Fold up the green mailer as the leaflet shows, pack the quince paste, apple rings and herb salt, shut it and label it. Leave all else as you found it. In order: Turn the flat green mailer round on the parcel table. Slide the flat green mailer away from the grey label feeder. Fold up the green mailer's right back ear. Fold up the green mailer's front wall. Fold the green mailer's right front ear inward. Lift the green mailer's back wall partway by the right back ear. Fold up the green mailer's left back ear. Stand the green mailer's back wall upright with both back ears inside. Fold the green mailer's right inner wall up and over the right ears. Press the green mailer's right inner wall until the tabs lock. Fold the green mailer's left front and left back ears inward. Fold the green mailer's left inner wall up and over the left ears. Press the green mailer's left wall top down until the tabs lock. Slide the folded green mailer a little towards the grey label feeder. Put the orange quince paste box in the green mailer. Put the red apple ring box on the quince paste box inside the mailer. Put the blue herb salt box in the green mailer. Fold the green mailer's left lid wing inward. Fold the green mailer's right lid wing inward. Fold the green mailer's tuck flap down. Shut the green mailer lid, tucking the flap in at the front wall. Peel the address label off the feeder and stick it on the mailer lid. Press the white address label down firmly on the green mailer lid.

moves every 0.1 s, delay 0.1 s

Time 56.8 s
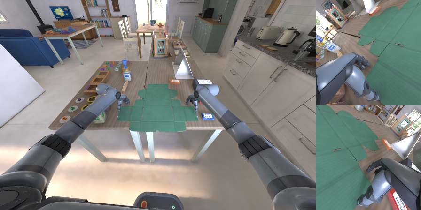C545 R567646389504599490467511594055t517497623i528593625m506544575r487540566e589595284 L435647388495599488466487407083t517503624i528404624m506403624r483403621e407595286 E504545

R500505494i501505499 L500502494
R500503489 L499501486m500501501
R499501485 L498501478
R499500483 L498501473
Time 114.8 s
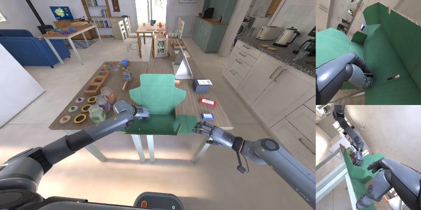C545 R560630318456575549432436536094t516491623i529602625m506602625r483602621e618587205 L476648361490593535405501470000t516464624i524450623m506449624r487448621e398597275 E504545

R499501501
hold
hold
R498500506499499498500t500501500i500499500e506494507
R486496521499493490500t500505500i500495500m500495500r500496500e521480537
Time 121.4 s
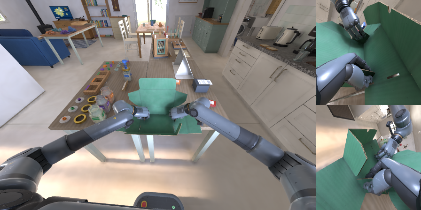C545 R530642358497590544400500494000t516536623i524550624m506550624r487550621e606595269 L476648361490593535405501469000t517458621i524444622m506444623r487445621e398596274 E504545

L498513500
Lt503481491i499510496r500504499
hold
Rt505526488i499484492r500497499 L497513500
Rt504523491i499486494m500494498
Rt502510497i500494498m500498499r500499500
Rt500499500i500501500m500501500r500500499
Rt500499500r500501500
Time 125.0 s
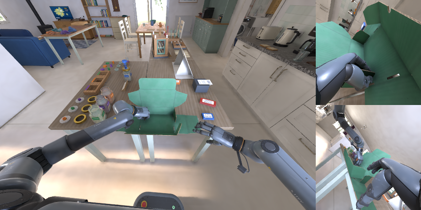C545 R561630318456575549431437536092t517492623i529601625m506601625r483601621e611595202 L476648361490593535405502469000t518459621i524445622m506445623r487447621e398596274 E504545

R520547495505498509500t500496499i500504499m500505500r500505500
R520549495505498509500t500499500i500501500m500501500r500502500e474529507
R514551499505499507500t500497499i500502499m500503500r500503500e479525515
R506551504503499504500e483523522
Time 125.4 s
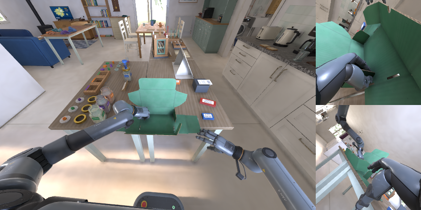C545 R569650316446565554440426529096t517489623i529605624m506605625r482605621e599609205 L476648361490593535405502469000t518459621i524445622m506445623r487447621e398596274 E504545

R501547508501499503500e486520526
R500541511e489516527
R500529516500500500500e493511526
R500516521e497506524
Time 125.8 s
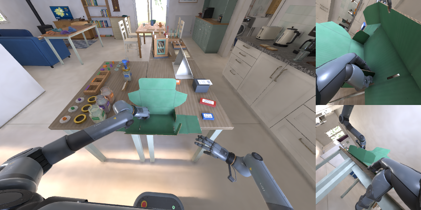C545 R570668319443560555443422526096t517487622i529602625m506607625r482607621e594616216 L476648361490593535405502469000t518459621i524445622m506445623r487447621e398596274 E504545

R500502521e501502518
R501492517e504499509
R501482511e506497499
R501474506e508494491
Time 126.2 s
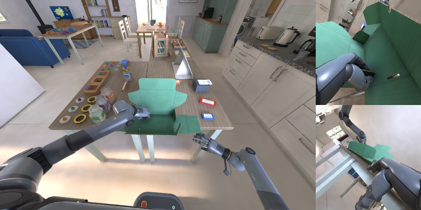C545 R570668326443561555443422526096t517487622i529602625m506607625r482607621e595616221 L476648361490593535405502469000t518459621i524445622m506445623r487447621e398597274 E504545

R501473507498501498500e511492491
R500476512497501496500e513490496
R498478515495501496500
R497478514494501496500
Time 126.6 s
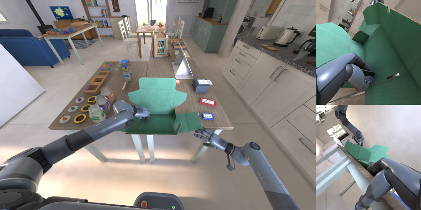C545 R570657330446565554440426529096t517487622i529602625m506606625r482607621e601612219 L476648362490593535405502469000t517459621i524445622m506445623r487447621e398596275 E504545

R496476513492501497500
R495476512491501498500m500502500
R490473511488500498500m500503499
R484471508485498499500e528473514
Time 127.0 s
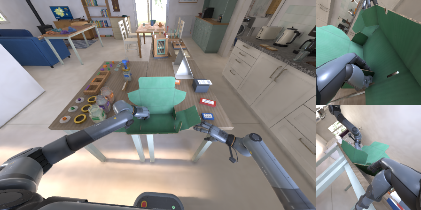C545 R568647334449573546437432539096t517487622i529602625m506606625r482607621e609606221 L476648362490593535405502469000t517458621i524444623m506445623r487447621e398596275 E504545

R479472506483497501500
R476474505481498501500
R472478503481501502500i501507498
R469482501482503503500i501508497m500499500
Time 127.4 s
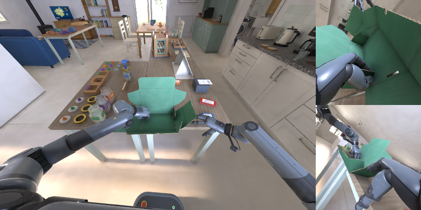C545 R559635335448582524436444553096t517487622i528600625m506608624r482607621e619593229 L476648362490593535405502469000t518458621i524444623m506445623r487447621e397596274 E504545

R467487499484506506500i501508497e511480513
R466491498486509508500i501507497
R465495496487512509500i501507497
R466498495488513510500i501507497
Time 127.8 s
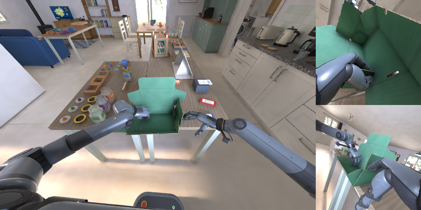C545 R547630334443581511445452569096t517487622i529604624m506608624r482607621e622587233 L476648362490593535405502469000t518458621i524444623m506445623r487447621e398596274 E504545

R470501496490514514500
R474503498493515518500
R477506498499515517500
R479508498504515513500
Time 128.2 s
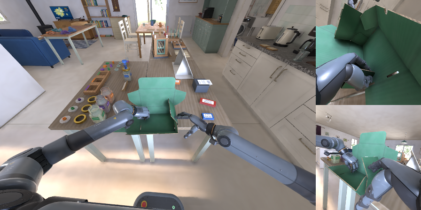C545 R533629332428568515474454585096t517487622i529607623m506608624r482607621e619594229 L476648362490593535405502469000t518459621i524444623m506445623r487447621e397596274 E504545

R483511499510516509500m500499501
R486513500514516504500
R488509505509511499500i500503499
R492502513499504495500i500502499m500497501
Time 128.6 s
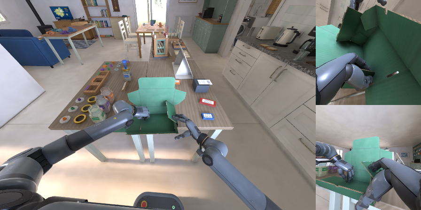C545 R526631332427554542499439579096t517488622i529608622m506609624r482607621e595615212 L476648362490593535405502469000t518459621i524444623m506445623r487447621e398597275 E504545

R495499517492501493500i500501499
R496498518490500492500i500498501
R495499518491500490500i500497501m500497501
R494500518491500487500
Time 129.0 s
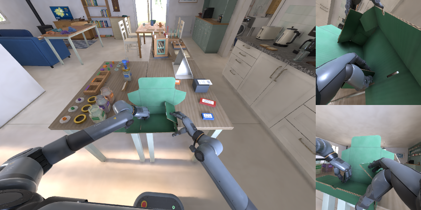C545 R523629338433564538495445583096t517487622i529609622m506608625r482607621e583622217 L476648362490593535405502469000t518459621i524444623m506445623r487447621e398597275 E504545

R494502517491500485500i500498501
R493503517492500484500e481509527
R492505512493501483500e482507524
R492506506494501483500e486505519
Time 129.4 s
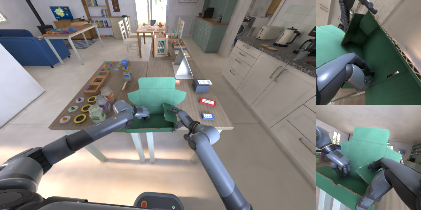C545 R521628344449580532485455588096t517486622i529607623m506606625r482607621e575626227 L476648362490593535405502469000t518459621i524444623m506445623r487447621e397597275 E504545

R493507503494502483500m500499500e489503517
R493508503494502483500e490502518
R495507503496501488500t501502501e493501513
R498506502497500494500
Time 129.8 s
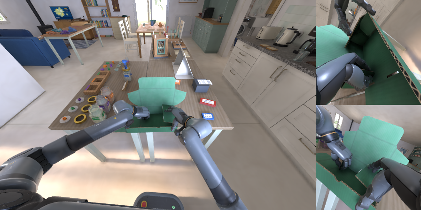C545 R519629344468590528479464591096t517487622i529606623m506607625r482607621e572626232 L476648362490593535405502469000t518459621i524444623m506445623r487447621e398596275 E504545

hold
R500506501
hold
L497515499
R500506502t500502501 L497516499
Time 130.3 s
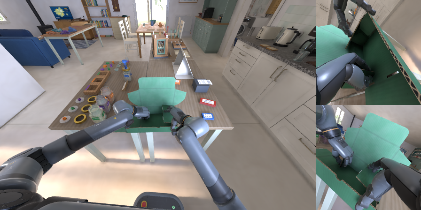C545 R518629344472592528477466591096t517487622i529606623m506608624r482607621e571626234 L476648362490593535405502469000t518459621i524444622m506446623r487447621e398597275 E504545

R500507504496498496500 L497518499
R499508506494496491500 L497520499
R498509508493496488500
R498510509492496488500
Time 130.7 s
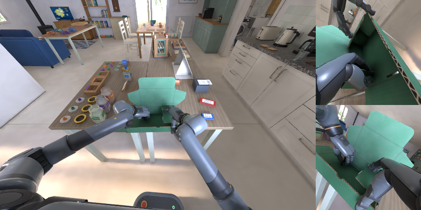C545 R518630345479595524472471591096t518487622i529606623m506607624r482607621e572626238 L476648362491593536405502469000t518459621i524445622m506446623r487447621e398597275 E504545

R498511509492496487500
R498512508494498487500t499502501
R497514507495500488500
R496517506496501489500t499503501 L497520499
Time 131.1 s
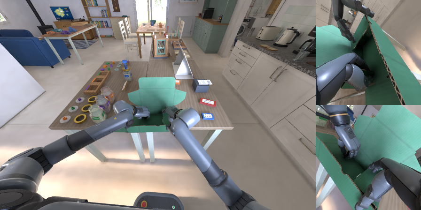C545 R517633347498599516464485592096t517486622i529606623m506606625r482607621e572624250 L476648362491593536405502469000t518459621i524445622m506446623r487447621e398597275 E504545

R496520505497502491500t499503501m500501500
R497522505498502494500r500499500
R498518504499501497500
hold
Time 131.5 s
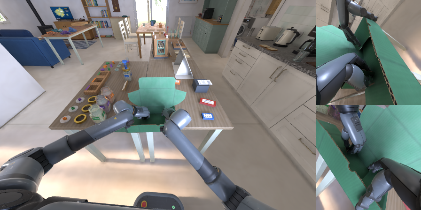C545 R516638348507598516465488593096t516485621i529606623m506607625r482609620e571624251 L476648363491593536405502469000t518459621i524445622m506446623r487447621e398597275 E504545

Rr500497501
Rt500505502r500496501
hold
R501512502496502500500r500495502
R500517499496504501500t501506502 L497520499
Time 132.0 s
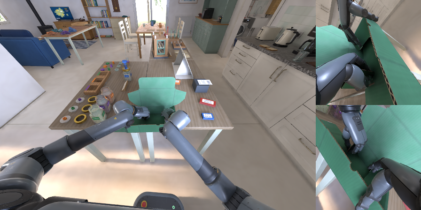C545 R516639348507598516465488593096t516485621i529606623m506607625r482609620e571624251 L476648363491593536405502469000t518459621i524445622m506446623r487447621e398597275 E504545

R500520497495505502500t501506502r501494502
R501520495494505503500
R502518495494505504500r501494501
R503516495494506505500t501500500e501501493
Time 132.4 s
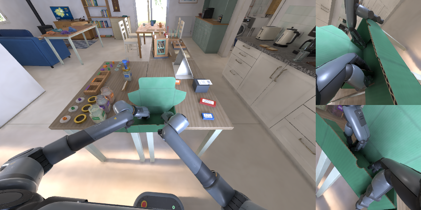C545 R515644345504599511471491595096t517491623i529606623m506607625r482607621e569625248 L476648362491593536405503469000t518459621i524445622m506446623r487448621e398597275 E504545

R505511497495505503500t500497499e504499497
R508506500498504499500t500496499r500498501e503499499 L497520499
R509504502499504496500r500499501e502500500
R509503503500503495500
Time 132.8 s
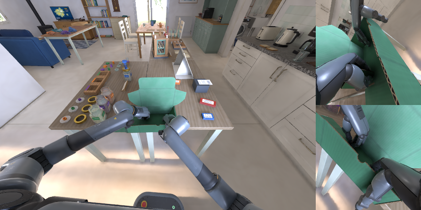C545 R517647343504600507477494597096t517488622i529606623m506607625r482606621e570625246 L476648362491593536405503469000t518459621i524445622m506446623r487448621e398597275 E504545

R512503504500502495500r500499501
R514503504500503495500 L497520499
R516503504500503495500
R516502505r500499500 L497520499
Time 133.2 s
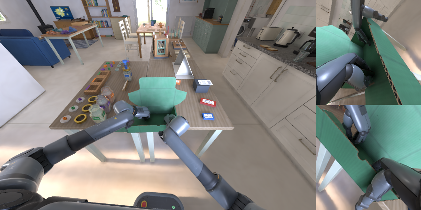C545 R520648343509599507477495597096t517487622i529606623m506607625r482606622e572625246 L477648362491593536405503469000t518459621i524444622m506446623r487447621e399597275 E504545

R516501505500503498500t500499500
R515500505501504498500
R512500504t499500500
hold
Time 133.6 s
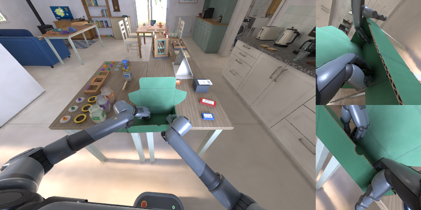C545 R523648343512599508476495597096t517486622i529606623m506607625r482607621e574625246 L477648362491593536405503469000t518459621i524444622m506446623r487447621e398597275 E504545

R507500504r500498500 L494520499
hold
R506500504 L494520499
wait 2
R499499503500503500500t501500500
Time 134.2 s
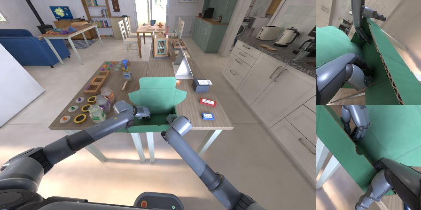C545 R523648343512599508476495597096t516487622i529606623m506607625r482607621e574625246 L477648362492593536405503470000t518458621i524444622m506446623r487447621e398597275 E504545

R490496502500502501500 L494520499
R488484506500501503500r500499500 L494519499
R492471512499499503500t500502501i500498501m500498500r500498500 L494517499
R500464512498494503500t500503501r500499500 L495515499
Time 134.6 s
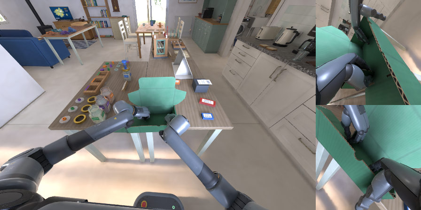C545 R520645344510599508477495597096t517487622i529606623m506607625r482605621e571625248 L476648362491593536405503469000t518458621i524444622m506446623r487447621e398597275 E504545

R508464507497488503500t500502501m500499500r500499500 L494514499
R515467502496483504500t499500500i500496501m500496500r500497500 L494513499
R518471500495480503500t500507502i499494502m500498500r501493500
R515482503497479502500t500519504i499488503m500494501 Lt502481492i499512496m500506498r500503499
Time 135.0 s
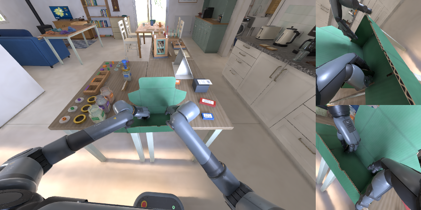C545 R524627345503600504458498591096t517489622i529602625m506603625r482602621e575621256 L476648361491593535405502469000t518458620i524443623m506445623r487447621e397596274 E504545

R510492509498478501500t500503501i500497500m500497500r500498500
R508498513498479501500t500503499i500495499m500492500r500495500 L495513499
R508499514498480501500t500504498i500495498m500490499r501494500
R507500513498480501500t500508499i499493499m500489500r501489500
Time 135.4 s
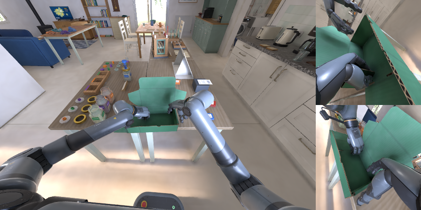C545 R528624348501600502434499575082t517497625i528595626m506598625r483597621e580618261 L476648362491593535405502469000t518458621i524443623m506445624r487447621e397597274 E504545

R506500513499479500500t500509500i499491500m500489500r501490500
R506500513499478500500t500508500i500495500m500493500
R506500512498477500500t500511500i500494500m500498500r500495500
R505501512499475499500t500498500i500500499m500499500r500499500
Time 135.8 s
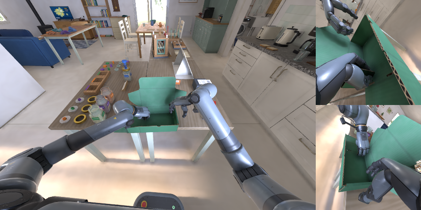C545 R532623353500600500412500547058t517509624i527584625m506584625r484585621e584610271 L476648361491593535405502470000t518458621i524443623m506445624r487447621e397597274 E504545

R505502511499473498500t500501500i500496500m500494500r500495500
R504503511499471498500t500505500i499491500m500488500r501490500
R503503511500472499500t500510500i499488500m500488500r501488500
R502502508500481499500t500511500i499493500m500495500r500495500
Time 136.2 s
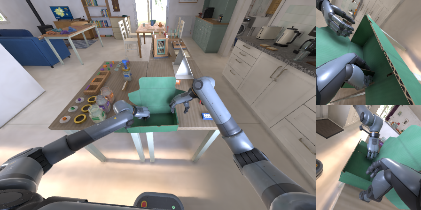C545 R534623357502600499401503513050t517512624i527579625m506578625r485579621e584603279 L476648361491593535405502470000t518458621i524443623m506445624r487447621e397597274 E504545

Rt500505500i500495500m500496500r500495500
Rt500504500i500497500
R500501501500500500500t500504499i500497500
Rt500512498i499493499m500496499
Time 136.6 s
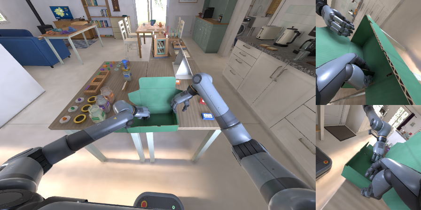C545 R535624359503600500400503496032t517522624i526570625m506570625r485570621e583600283 L476648361491593535405502470000t518458621i524443623m506445624r487447621e397597274 E504545

Rt500501500i500499500m500499500
Ri500502500
hold
R498500501m500501500
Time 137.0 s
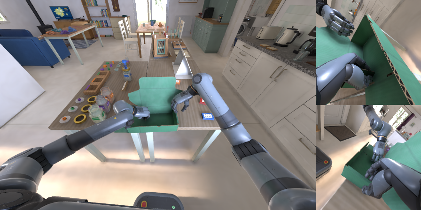C545 R535624359503600500400503496027t517525624i526569625m506569625r485570621e583600283 L476648361491593535405502470000t518458621i524443623m506445624r487447621e397597274 E504545

hold
hold
hold
R498507502
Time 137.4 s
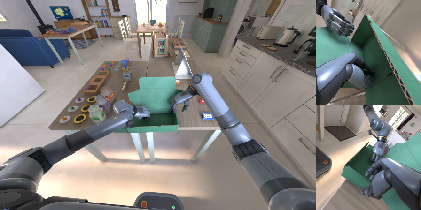C545 R535623359503600500400503496029t517524624i526570625m506570625r485570621e583600283 L476648361491593535405502470000t518458621i524443623m506445624r487447621e397597274 E504545

R497512502
R497512501
R498509501
R499508501
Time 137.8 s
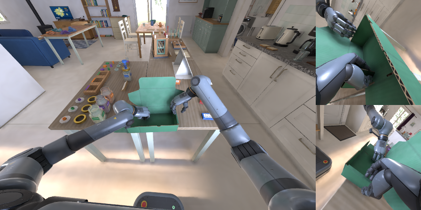C545 R534627359503600500400503496029t517524624i526570625m506569624r485570621e583601283 L476648361491593535405502470000t518458621i524443623m506445624r487447621e398597274 E504545

R500510501
R501512501499500499500m500502502
R501514502m500503503
R502513502m500504504 Lt502480491i499514495m500507497r500505498
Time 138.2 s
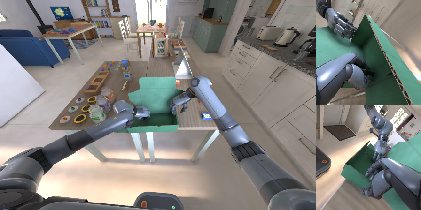C545 R534628359502600501400502495028t517524624i526570625m506566622r485570621e583601283 L476648362491593535405502470000t518458621i524443623m506445624r487446621e398597275 E504545

Rm500506505
Rm500507505
Rm500508505
Rm500508506
Rm500509506
R503510502m500510506 Lt503476488i499516493m500509496
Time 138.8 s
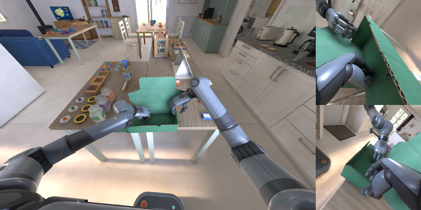C545 R534628359502600502400502495028t517524624i526570625m506566623r485570621e583601283 L476648362491593536405502470000t517458621i524443624m506445624r487446621e398597275 E504545

R503501502m500511506 Lt504472485i499518492m500510495r500506497
R501492501t500498500i500502500m500514505r500503500 Lt504471485i498519492m500511495
R488488499t500497500i500503500m500511502r500504500 L495514500t504471484
R474487496t500499500i500501500m500497498r500501500
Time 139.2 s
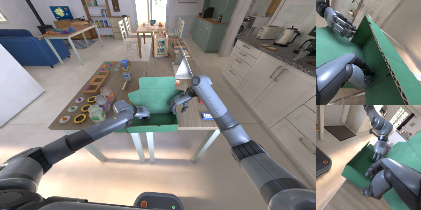C545 R532624358503600500400503496037t517522624i526571625m506580628r485572621e582600283 L476647361491593535405502470000t517458621i524444624m506446624r487447621e397596274 E504545

R466493494503500500500t500494500i500505500m500498497r500505500
R465498496507500502500t500498500i500502500m500495497r500502500
R470501499511499504500t500493500i501506500m500503498r499506500
R476504502514499505500t500498500i500502500m500501499r500501500
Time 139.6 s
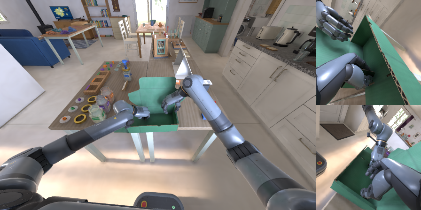C545 R520622356501600507400502496039t517519624i526575625m506575625r485575621e579602283 L477648361491593535405502470000t517458621i524444624m506446624r487447621e398596275 E504545

R480508503515499506500t500494500i501505500m500505500r500505500
R483516502512499505500m500504500
R490530502507500503500e495515484
R496541502e495513485
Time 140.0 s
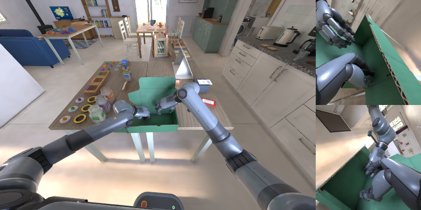C545 R512627357494596526400495494050t517513624i527580625m506580625r484580621e578608277 L476648362491593535405502470000t517458621i524444624m506446624r487447621e397596275 E504545

R499545502i500501500e496510488
R500541502e497508491 L495513500t503477489i499514494m500508496r500504498
R500530501 L495509500t501492497i500505498m500503499r500501499
R500519501 L494502499t500501500i500499500m500499500r500499500
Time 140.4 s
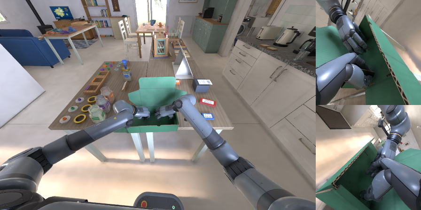C545 R512645357494596527400495494052t517512624i527581625m506581625r484581621e576613272 L476647361491593535405502470000t517458621i524444624m506446624r487447621e398596274 E504545

R499513501 L494489497t500501500i500499500m500499500r500499500
R500515500 L496475496499500501500r500501500
R501515501t500502500 L496466495495501499500t500499499i500499500m500500499r500502499
R502515501 L494467494489503498500t500500499i500497500m500498499r500500499
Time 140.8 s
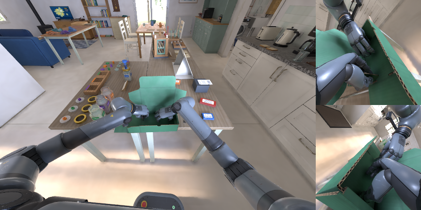C545 R512647358494596528400496495054t516510624i527580624m506581625r484581621e577613271 L475640360490594533405500470002t517462622i524443624m506443625r487443622e396594275 E504545

L491475494480505496500t500508500i501490500m500490499r499493499
Rt501504500 L488482495474507495500t500505500i500495500m500494500r500495498
L488486496471508494500t500510501i501492501m500492501r499490499
Rt501505500 L489487495472507493500t500506501m500496501r499494500
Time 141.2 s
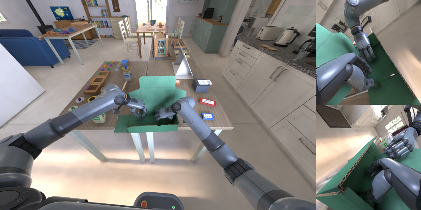C545 R511647358494596528400495495054t516510623i527580624m506581625r484581621e576614271 L470629355498600499402498479017t517469622i525435624m506435624r486435621e394583283 E504545

L490489492477500493500t500509501i501492500m500493500r499493500
Ri500501501 L490492490483492495500t500504501i500498500m500497500r500498500
Rt501505501 L489496487491482498500t500506500i500496500m500495500r500495500
Rt501506501 L489499484497473500500t500503500i500499500m500498500r500498500
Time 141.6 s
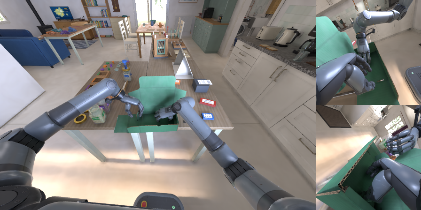C545 R511647358494596528400495495054t516511623i527581625m506581625r484581621e576613271 L466624348508597476405500469031t517477623i526429624m506430624r485429621e391581281 E504545

L489500482500470500500t500505500i500496500m500495500r500495500
L491500483501470500500t500503500m500497500r500498500
Rt502506500 L493502487501470502500t500504500i500496500m500496500r500497500
Rt502507500 L496504491501470503500r500498500
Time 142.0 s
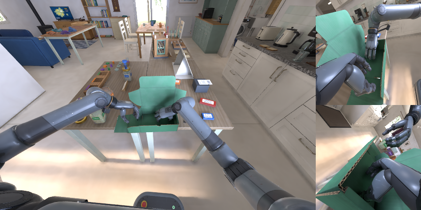C545 R512646358494596528400495495053t516511624i527580625m506581625r484581621e576614271 L463624341516597482424500435039t517481623i526426624m506425624r485425621e382576268 E504545

L498505494501470503500t500503500i500498500m500498500r500497500e493500478
Ri500501500 L499506496502471504500t500503500i500498500m500498500r500497500e499513483
Rt502507500 L499506497502470505500
L499505498502472504500
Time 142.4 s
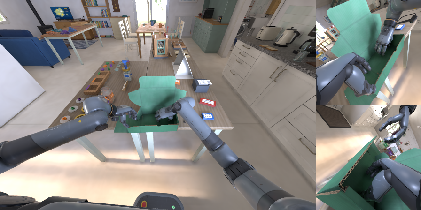C545 R512647358494596528400495495053t516511624i527581625m506581625r484581621e576614271 L462626337515599493465499406046t517485623i526423624m506422625r485422621e379578257 E504545

L499504501501482502500
Rt502508499
hold
L500502503
